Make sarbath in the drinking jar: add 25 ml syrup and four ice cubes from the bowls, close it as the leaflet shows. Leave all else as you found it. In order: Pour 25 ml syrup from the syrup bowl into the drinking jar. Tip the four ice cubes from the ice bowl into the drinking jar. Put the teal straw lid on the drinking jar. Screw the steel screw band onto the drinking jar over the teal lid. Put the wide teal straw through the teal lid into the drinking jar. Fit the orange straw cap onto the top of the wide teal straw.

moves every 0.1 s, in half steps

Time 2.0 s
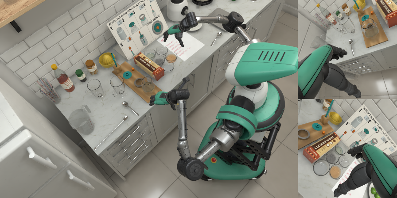C559 R504767503500600500413500550096t515488623i521606624m504606625r487607622l472604602e593758526 L485773401499600500587500450096t515512623i521394624m504394625r488393622l472396602e512769316

hold
B502503499
B506509497
B512518495
B518528492
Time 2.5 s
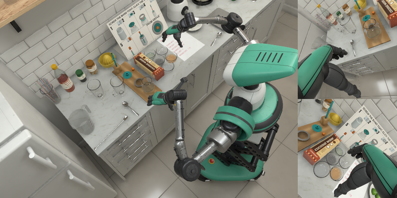C559 R500767502500600499414500551096t515488623i521606624m504606625r487607622l472604602e590758524 L481773400499600500586501449096t515512623i521394624m504394625r488393622l472396602e508769315

B523537489
B528543487
B532549486
B535553484
B537556483
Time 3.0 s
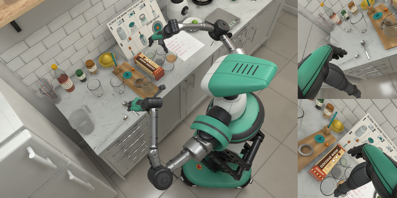C559 R478767494500600500417500555096t515488623i521606624m504606625r487607622l472604602e570758512 L453773393499600500583501445096t515512623i521394624m504394625r488393622l472396602e478769307

B538557483
B537557483
B535554484
B533550485
B529545487
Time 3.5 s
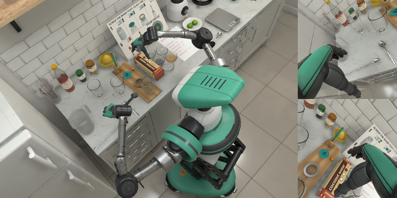C559 R452767486500600500420500560096t515488623i521606624m504606625r487607622l472604602e545758499 L421774387500600500580500440096t515512623i521394624m504394625r488393622l472396602e441769301

B524538489
L504498501 B519530491
R507498501 B514521494
B508512497
hold
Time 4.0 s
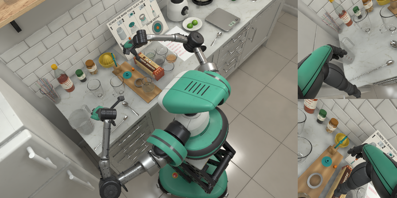C559 R441767484501600500421501562096t515488623i521606624m504606625r487607622l472604602e533758493 L407774386500600500579500438096t515512623i521394624m504394625r487393622l472396602e423769298

hold
hold
hold
hold
hold
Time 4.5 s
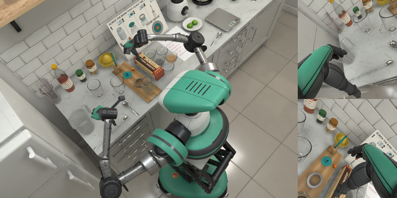C559 R441767484500600500421500562096t515488623i521606624m504606625r487607622l472604602e533758493 L408774386499600500579500438096t515512623i521394624m504394625r487393622l472396602e423769298

hold
hold
hold
hold
hold
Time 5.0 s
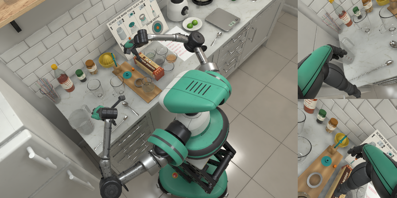C559 R442767484500600500421500562096t515488623i521606624m504606625r487607622l472604602e533758493 L408773386499600500579500438096t515512623i521394624m504394625r488393622l472396602e423769298

Rr500499500
Ri501500500m501500500r500480501l501492504
Ri502500500m502500500r501448487l503463506
Rr502437457l507439486
Ri502500500r502456447l507445457
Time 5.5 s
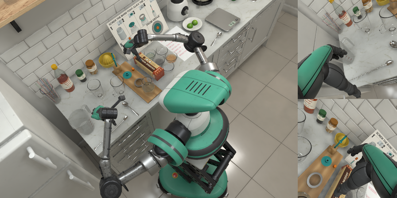C559 R442767484500600500421500562096t515488623i523605624m506606625r489546596l475553601e533758493 L408773386499600500579500438096t515512623i521394624m504394625r488393622l472396602e423769298

Rr502484459l505472452
Rr501498486l501496471
Rr500500498l500501491
R501500501r500500498l500500498
R509506505499502501500r500500498l500500498
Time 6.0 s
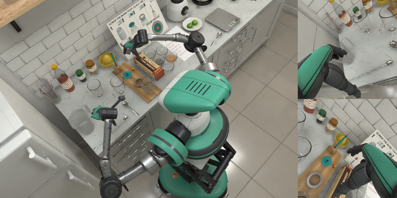C559 R442767484500600500421500562096t515488623i524605624m506606625r490540569l479539561e533758493 L408773386499600500579500438096t515512623i521394624m504394625r488393622l472396602e423769298

R519514512499506501500r500500498
R537526525497512503500r500500498
R552538535498516506500
R568550544496522507500r500501499
R580560552493526507500
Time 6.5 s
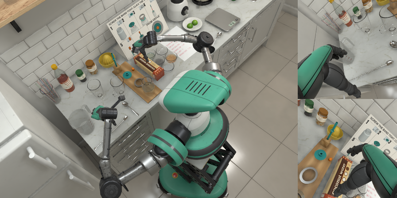C559 R452775491496600498430498571096t515488623i524605624m506606625r490540566l479539559e546764497 L408773386500600500579500438096t515512623i521394624m504394625r488393622l472396602e423769298

R584564556493528507500
R584564556495528509500
R584564556495526509500
R585564554493526507500
R585564554493528507500
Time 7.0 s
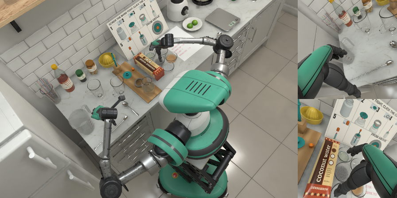C559 R477794507485599494452498588096t515488623i524605624m506606625r490540566l479539559e576771494 L408773386500600500579500438096t515512623i521394624m504394625r488393622l472396602e423769298

R584564556495528509500
R584564556495528509500
R582562552493526507500
R572554545495522506500
R559544539498520506500
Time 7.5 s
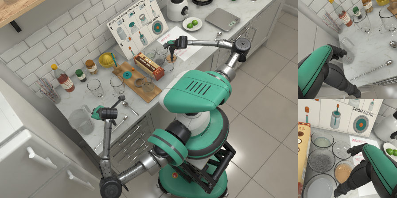C559 R497810520477597494474500596096t515488623i524605624m506606625r490540566l479539559e598768482 L408773386499600500579500438096t515512623i521394624m504394625r488393622l472396602e423769298

R541532529499514504500
R528520517499508501500
R513508509499504501500
hold
R500500500
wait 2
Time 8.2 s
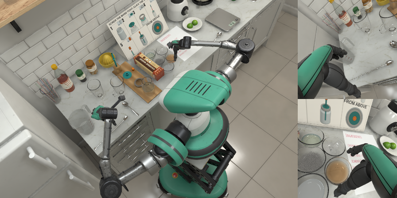C559 R502814524475597494479500598096t515488623i524605624m506606625r490540566l479539559e603767478 L408773386499600500579500438096t515512623i521394624m504394625r488393622l472396602e423769298

R501506499
R501516499
R500526500501502499500
R500532500
R499530499
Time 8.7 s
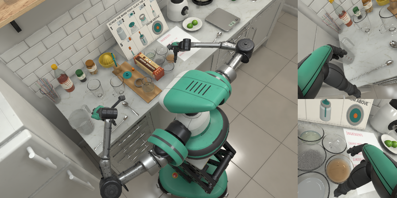C559 R502819524475597495480500598096t515488623i524605624m506606625r490540566l479539559e602767479 L408773386499600500579500438096t515512623i521394624m504394625r488393622l472396602e423769298

R500522500
R500510500
hold
hold
hold
R496498499t500503501i500494501m500497500
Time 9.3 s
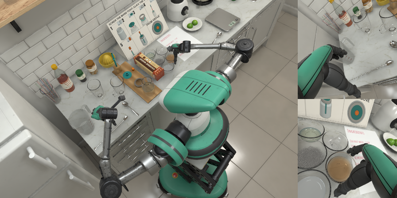C559 R502822524475597495480500598096t515488623i524605624m506606625r490540566l479539559e602767479 L408773386499600500579500438096t515512623i521394624m504394625r487393622l472396602e423769298

R489498498t500505501m500495500
R486498498499498501500
R489500498t500504501m500496500
R493500499t500506501i500497500r500500499
Rt500501500i499500500r500500499
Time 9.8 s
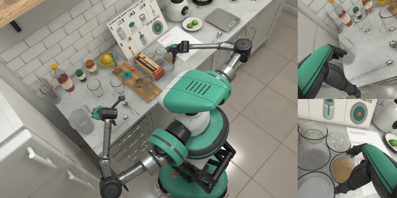C559 R499822523475597494479500598090t515494625i524599625m506600625r490540566l479539559e600768480 L408773386499600500579500438096t515512623i521394624m504394625r487393622l472396602e423769298

Ri500501500r500499500
Rr500500501
Rt500502500i500497500m500497500
Rt500505500i500491500m500492500
Rt500505500i500495500m500490500
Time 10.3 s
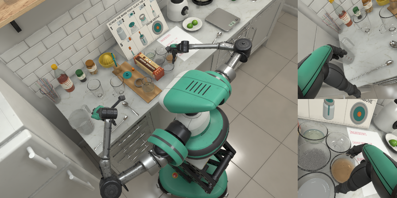C559 R499822523475597494479500598084t515497624i523595626m506597625r490540567l479539559e600768480 L408773386499600500579500438096t515512623i521394624m504394625r488393622l472396602e423769298

Rt500505500i500496500m501495500r500500499
Rt500502500i500499500m501500500
Rt500509501i500495500m500498500r500500498l500500499
Rt500517502i500491501m500493500r500500497l500500497
Rt501522501i499489501m500490499r500500497l501500497
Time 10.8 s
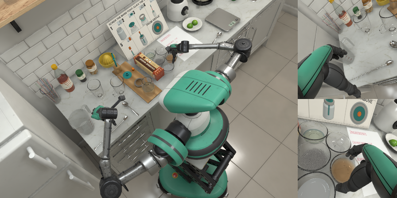C559 R499822523475597494479500598078t515500624i524593625m506592625r490540565l479539558e600768480 L408773386499600500579500438096t515512623i521394624m504394625r487393622l472396602e423769298

Ri499489501r500500497
R500498500t501521500i499487500m500489499r500500497l501501498
R500496500r500500497l501501498
R500492500r500500497l500500498
R500484500t502521500r500500497l500500498
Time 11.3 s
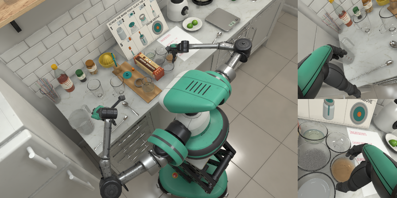C559 R499822523475597494479500598076t515501625i524593625m506592625r490540561l479540555e600768480 L408773386499600500579500438096t515512623i521394624m504394625r487393622l472396602e423769298

R501476499
R500466497i499488501r500501498l500501498
R497454495500498500500
R494446489500496500500
R489442474501492499500t501520500r499501499l500501499
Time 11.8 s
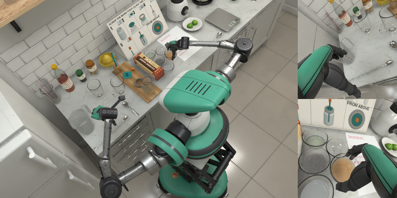C559 R499812522475597494478500598076t516501625i524593625m506592625r491541558l479541552e600767480 L408773386499600500579500438096t515512623i521394624m504394625r487393622l472396602e423769298

R481440459503488497500
R471444442501482496500
R465446428501478496500r500501499
R457452413501474496500
R450456402501472496500
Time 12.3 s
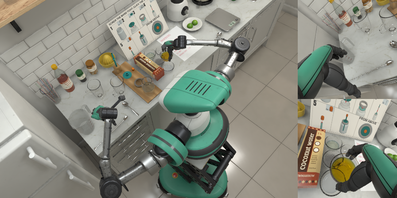C559 R491798506479597492462499592076t516501625i524593625m506592625r490542557l478542551e595768484 L408773386499600500579500438096t515512623i521394624m504394625r487393622l472396602e423769298

R448462395502470494500e439506539
R448464395502470494500e429500538
R449466401502472494500
R455472409501474496500
R463476424501478499500
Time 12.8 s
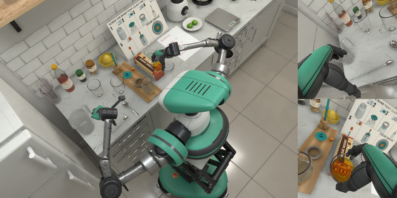C559 R477789479486599490439499579076t516501625i524593625m506592625r490542556l478542551e576769494 L408774386499600500579500438096t515512623i521394624m504394625r488393622l472396602e423769298

R471482439501482499500
R481486459500488497500
R487490475500492497500
R494494489500496500500
R498498496
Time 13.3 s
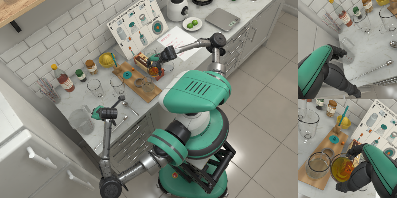C559 R472786469489599490431500573076t516501625i524593625m506592625r490542556l478542551e565768496 L408773386499600500579500438096t515512623i521394624m504394625r487393622l472396602e423769298

hold
hold
hold
hold
R496496496503500497500
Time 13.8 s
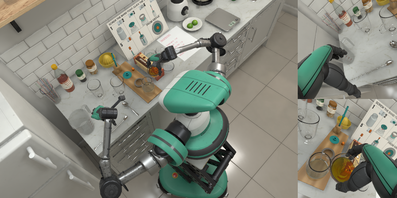C559 R473786469488599489431500573076t516501625i524593625m506592625r490542556l478542551e565768496 L408773386499600500579500438096t515512623i521394624m504394625r487393622l472396602e423769298

R491494489505500494500
R482492481509500490500
R476492476513500485500
R474494475516500482500e426468499
R476498476517500483500e434460493
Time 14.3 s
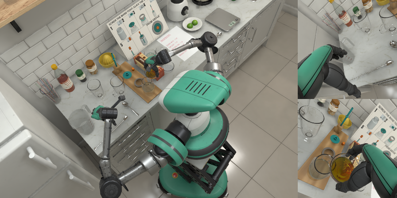C559 R469785465498600497431501573076t516501625i524593625m506592625r490542556l478542551e550764497 L408773386499600500579500438096t515512623i521394624m504394625r488393622l472396602e423769298

R482498481516500485500e447454488
R486500485515500486500e457456486
R492498491513500488500e467462486
R495496493512500487500e472468486
R498498496511500488500e475478489
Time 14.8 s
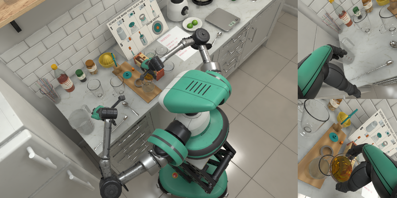C559 R465785462513598512431500573076t516501625i524593625m506592625r490542556l478542551e539753494 L408773386499600500579500438096t515512623i521394624m504394625r487393622l472396602e423769298

R497498497511500488500e477476487
R497498497512500489500
R497496497511500491500e482474487
R498498496509500490500
R498498496508500491500e485476487
